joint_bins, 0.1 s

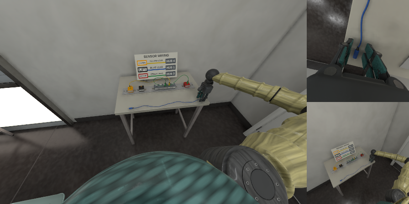R joints 108 98 62 108 85 81 -62, 512 -687 29, 0 0 -100, 96 -29 0, 36. Torso joints 621. Base. Camera 122 -41 669, 61 -29 -74, -43 -90 0

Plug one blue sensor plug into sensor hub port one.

128 128 127 128 128 127 128 83 128 128 128 128
